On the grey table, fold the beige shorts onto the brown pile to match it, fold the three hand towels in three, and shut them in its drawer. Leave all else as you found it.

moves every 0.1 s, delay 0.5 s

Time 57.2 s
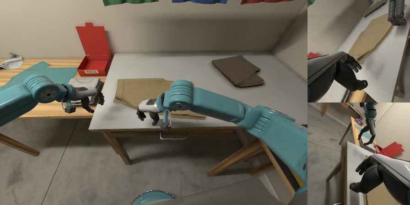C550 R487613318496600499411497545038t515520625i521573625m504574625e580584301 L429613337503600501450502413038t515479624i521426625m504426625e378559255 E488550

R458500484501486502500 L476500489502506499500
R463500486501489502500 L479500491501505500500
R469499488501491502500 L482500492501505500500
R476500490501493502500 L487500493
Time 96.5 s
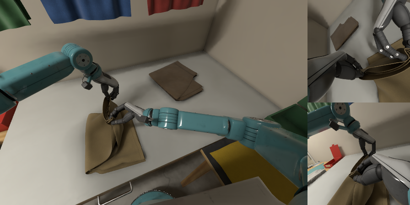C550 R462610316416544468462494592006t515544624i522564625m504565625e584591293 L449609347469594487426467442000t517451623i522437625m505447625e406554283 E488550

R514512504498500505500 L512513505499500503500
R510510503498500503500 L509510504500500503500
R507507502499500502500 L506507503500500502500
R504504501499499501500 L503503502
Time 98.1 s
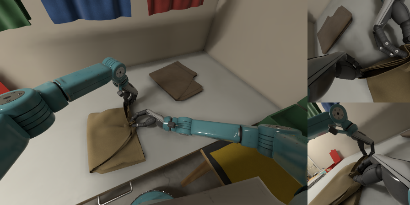C550 R478624322410527465463494593006t515544624i522564625m504565625e593590289 L464625353460590484429458443000t517451623i522437625m505447625e428559291 E488550

Rt505530483m501489496 Lt503470483
Rt503519490i498486495m501494497 L501500501t501481490i498515495m500505496
R501501499t501495499i499499499m501502500 L502500502t499503498i499506499m500496499
Rt500478501i499509500m500508500 L503501502t498518501i499500501m499489501
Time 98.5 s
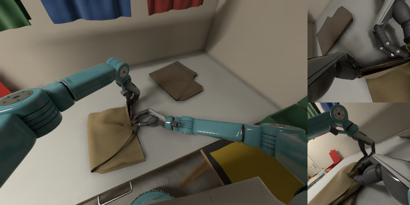C550 R480624322410527465463494593006t515544624i522564625m504565625e594590289 L466625354459590484429458443000t517451623i522437625m505447625e430559291 E488550

Rt500475501i500510500m500509500 L503500502t498521501i500499501m500488501
Rt500476500i500510500m500508500 L503501501t498520501i500496501m500490501
Rt500490500m500503500 L503501501t499509500i500498500m500497500
Rt500498500i500501500 L503501501t500502500
L503500501t500498500
Rt500502500
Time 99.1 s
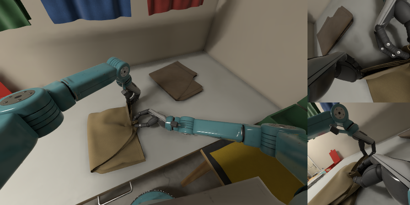C550 R480624322410527465462494592021t515533624i521569625m504570625e594590289 L467625355459590484429458443005t516460624i521439625m504441625e432559291 E488550

hold
hold
hold
R503500500 L503501501500500499500
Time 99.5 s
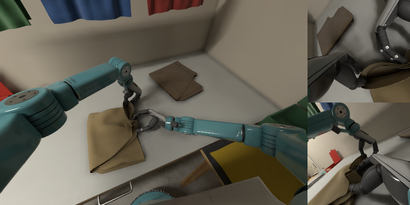C550 R480624322410527465462494592042t515518624i521575625m504575625e594589289 L468625355460590484429458443022t515473624i521436625m504435625e434559291 E488550

R506500501 L506501503501500498500
R510500503 L510501504502500496500
R512499504 L512501504502500495500
R514500505 L514501505502500494500
R515500505 L515500506503500494500
R516500505 L515500506503500494500
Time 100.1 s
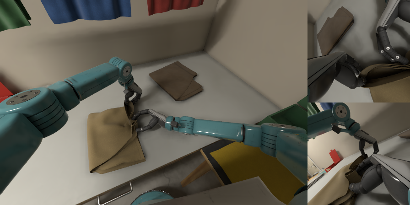C550 R481624322410528465462494592041t515519624i521575625m504575625e595589289 L469626356461590484429459443020t515471624i521436625m504436625e435559291 E488550

R516499506 L515500506502500494500
R516499506 L515500505502500494500
R516499506 L513500505502500495500
R514499505 L512500504502500496500
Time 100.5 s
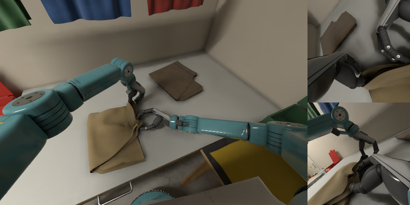C550 R486624324410528465462494592041t515519624i521575625m504575625e598586289 L475626358468594487426466442021t515471624i521436625m504436625e437560291 E488550

R512499504 L510500503502500497500
R509499503 L507500502501500497500
R506499502 L504500502501500498500
R503500501 L502500501
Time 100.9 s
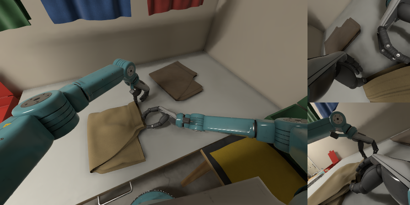C550 R494624327410528465463494593041t515519624i521575625m504575625e602582290 L482626361477597490423475441021t515471624i521436625m504436625e441561291 E488550

hold
hold
L500500500
Rt500497500i500503500m500503500 L500499500t500503500i500497500m500497500
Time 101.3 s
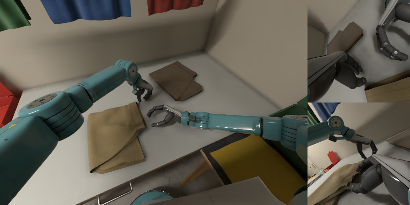C550 R498623328410527465462494592041t515519624i521575625m504575625e604579290 L485626362480598492423479440021t515471624i521436625m504436625e443561291 E488550

R499496500501500497500t500493500i500507500m500507500 L500496500500499499500t500509500i500491500m500491500
R499492499501501494500 L499493500500499498500t500514500i500486500m500486500
R499488499502501492500 L498489499501498497500t500514500i500485500m500486500
R499485498503501490500 L496486499501497497500i500490500
R497482498504501487500 L493484498501496496500t500505500e475494500
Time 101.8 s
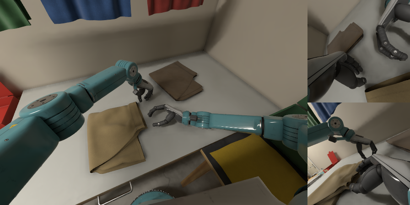C550 R499623328410528465462494592041t515519624i521575625m504575625e604579290 L486626362481598492423480440021t515471624i521435625m504435625e443561291 E488550

R496482498505501485500 L492483497501495495500
R495484498505501484500 L489485496501495495500m500499500
R494487497505502484500 L488487495501495495500
R494492496505503484500e494484514 L487491495502494496500
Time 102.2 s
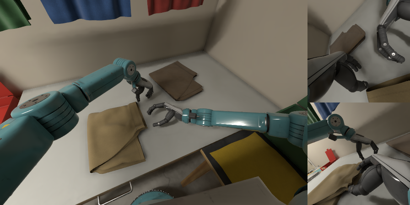C550 R498618328415541468463496593054t515512624i521582625m504582625e607574291 L485621362485599493424484437053t515487624i521419625m504419625e437561291 E488550

R492496496505503485500 L485495494502493497500
R489497496505504485500 L482498493502493497500
R486498494505504485500 L478498492503493497500
R483498493505504485500 L473498491503492498500
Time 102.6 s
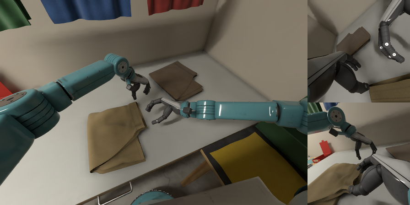C550 R497613327424560473465497593054t515512624i521582625m504582625e608566295 L481615360492599494428490432055t515488624i521418625m504418625e425559290 E488550

R480499492506505485500 L470498490503492498500
R477499492506505484500 L466498489503492498500
R475499491506505484500e449499523 L462498488503492498500e465499478
R472499490506505485500e443498521 L458499487503492498500e465498475
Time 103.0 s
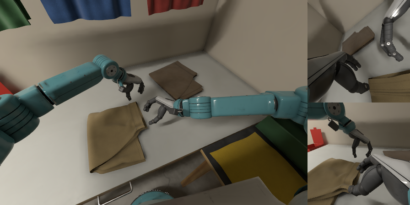C550 R493612325438577482469497595054t515512624i521582625m504582625e601563302 L474613357497600497435496424055t515488624i521418625m504418625e413560285 E488550

R470499489506505485500e438499516 L456499486503493498500e466499471
R468499488505505484500e433499510 L453499485502493498500e467499468
R466499488505505485500e432497504 L450499485503492498500e469497466
R467500488505504486500e435497498 L451500485503493498500
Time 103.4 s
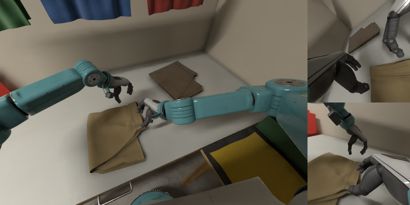C550 R483612321459591495476495597054t515512624i521582625m504582625e584564311 L457612352500600503446502416055t515488624i521418625m504418625e399561277 E488550

R469500489505504487500e441496493 L455499486502494498500
R473499490504503489500e450498490 L461500487501494498500
R477499492504503492500e461503487 L466500489502495499500
R482500494503502494500e472506488 L474501492501497499500
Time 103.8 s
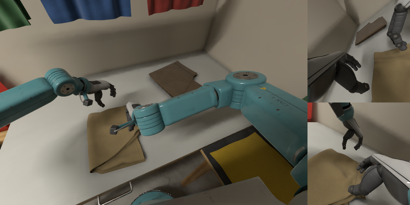C550 R471612317477597503481492598054t515512624i521582625m504582625e556563316 L439612346502600507455507411055t515488624i521418625m504418625e384561263 E488550

R487500495502501496500e480506490 L481500495501498499500
R493500497501501497500e489504494 L490500497
hold
L500500500
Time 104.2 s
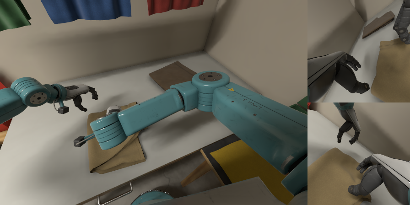C550 R460612313494599510485489598054t515512624i521582625m504582625e535563312 L422612341504599511463511408055t515488624i521418625m504418625e376559251 E488550

hold
hold
hold
B499503498
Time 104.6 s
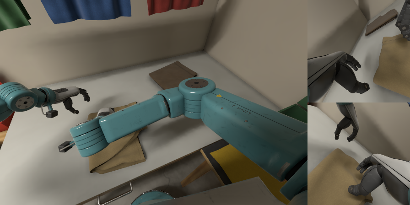C550 R456612312499599512486488598054t515512624i521582625m504582625e529565309 L417612339505599512465513407055t515488624i521418625m504418625e374558247 E488550

B495509491
B490518480
B485527470
B480535462
B477543454
B474549448
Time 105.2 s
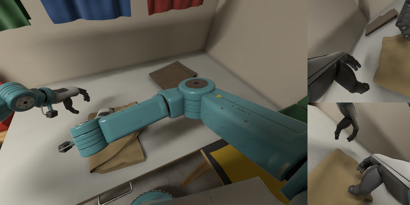C550 R456612312499599512486488598054t515512624i521582625m504582625e528565308 L417612339505599511465512407055t515488624i521418625m504418625e374558247 E488550

B472553443
B471556440
B471557439
B471557439
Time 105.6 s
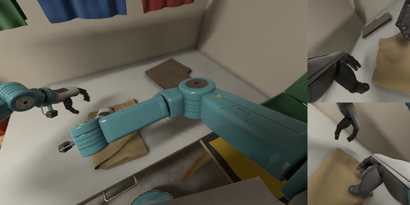C550 R456612312499599512486488598054t515512624i521582625m504582625e528565306 L417612339504599511465512407055t515488624i521418625m504418625e372558248 E488550

B472555441
B474551445
B476545450
B479539457
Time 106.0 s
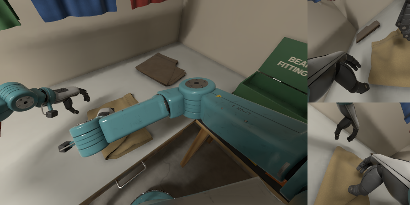C550 R456612312499599512486488598054t515512624i521582625m504582625e528565306 L417612339505599512465512407055t515488624i521418625m504418625e372558248 E488550

B483532465
B487524474
B491514484
hold
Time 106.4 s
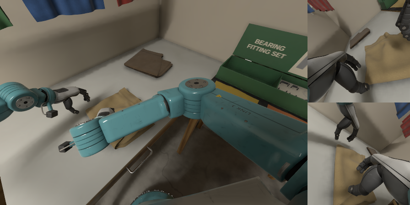C550 R457612312499599512486488598054t515512624i521582625m504582625e529565309 L417612339505599512465512407055t515488624i521418625m504418625e374558248 E488550

hold
hold
hold
hold
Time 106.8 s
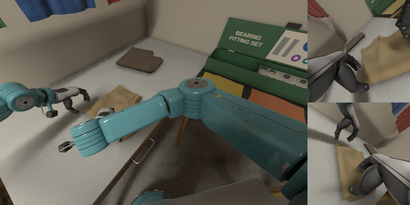C550 R457612312499599512486488598054t515512624i521582625m504582625e529565308 L417612339505599512465513407055t515488624i521418625m504418625e374558248 E488550

R500500500
hold
hold
hold
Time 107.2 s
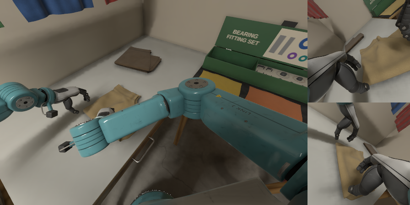C550 R457612312499599512486488598054t515512624i521582625m504582625e529565309 L417612339505599512465512407055t515488624i521418625m504418625e374558247 E488550

R500504501 L501503501
R499508502 L502508503
R498512503e501511496 L504513504
R498515503e502518493 L504515504
R499518502e503521491 L504517504
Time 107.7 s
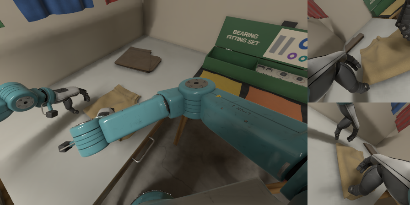C550 R456612312499599512486488598054t515512624i521582625m504582625e529565309 L417612339505599512465513407055t515488624i521418625m504418625e374558247 E488550

R499519502e503520491 L503519503
R499519502e503517492 L501520502
R499519502e503516492 L501519501
R500517501e503515492 L500516501
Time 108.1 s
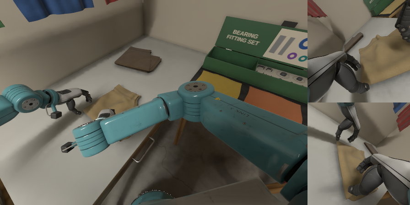C550 R456618313499599512486488598054t515512624i521582625m504582625e529569307 L418617341505599512465512407055t515488624i521418625m504418625e375560249 E488550

R501515500e503512493 L500515500
R500511500e502508495 L500511500
R500508500 L501508500
R500504500 L500505500
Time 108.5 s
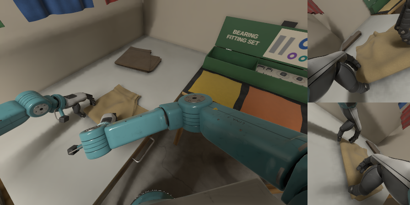C550 R455625314499599512486488598054t515512624i521582625m504582625e530577303 L419625342505599512465512407055t515488624i521418625m504418625e377564251 E488550

hold
hold
R500504500501500500500t500506500i500495500m500496500 Lt500495500i500505500m500505500
Re501506496 L500504500501500500500
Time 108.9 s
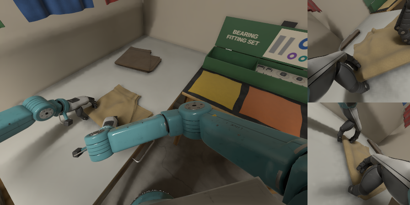C550 R455629314499599512486488598054t515512624i521582625m504582625e531580301 L419629342505599512464513407055t515488624i521418625m504418625e378566251 E488550

R500504500501500500500i500495500m500495500 Li500505500m500505500
R501505501502500500500t501505500i500495500m500496500e502508495 L499505500501500499500t501495500i500505500m500505500
Ri500495500m500495500e502507496 L499505500502500499500t501495500i500505500m500505500
R501505501502501500500i500495500 Li500505500m500505500
Rt501505500i500495500m500495500 L499505500501500499500t501495500i500505500m500505500
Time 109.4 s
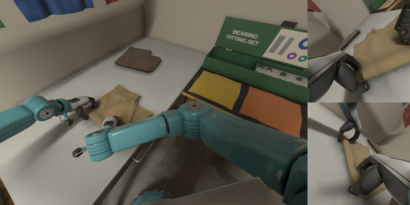C550 R455629314498599513486487598052t514513624i521580625m504580625e531581301 L419629342504599512464513407053t515488624i521420625m504420625e378566251 E488550

R501505502502500500500i500495500m500495500 L500505500502500499500t500495500i500506500m500505500
R501505502503500500500i500495500 Li500506500m500505500
Ri500495500m500495500 L500506501502500499500t500494500i500506500m500505500
R501506502502500499500t500505500i500495500m500495500 Li500506500m500505500
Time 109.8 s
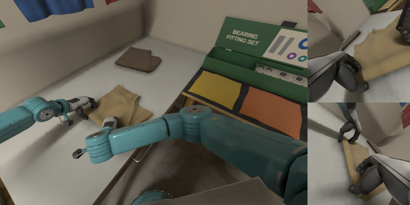C550 R455629314497599515486485598045t514515624i521575625m504575625e531583300 L419629342505599514465515408045t515486624i521426626m504426625e378566251 E488550

R501506502502500499500t500505500i500494500m500495500e501507495 L499506500502500499500t501494500i500506500m500505500
R501506502503500500500t500505500i500494500m500495500e502509493 Li500507500m500506500
Rt500506500i500494500m500495500e502508494 L500506500502500499500t500494500i500507500m500506500
R501506502502501500500i500493499m500495500 Lt500494500i500507499m500506499
